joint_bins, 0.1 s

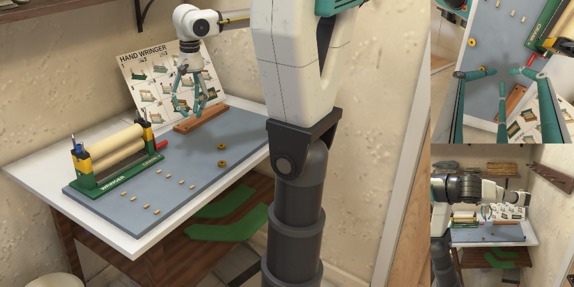R joints 57 53 -74 118 67 -89 66, 499 -226 158, 1 0 -100, 100 -7 1, 30, tips 0 -22 199, 18 11 199, -18 11 200. Torso joints 508. Base. Camera -306 624 706, 56 -67 -49, -77 -63 -3

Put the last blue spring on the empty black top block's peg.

126 135 127 128 128 133 107 44 128 128 128 128 128 128 128 128 128 128 128 128 128
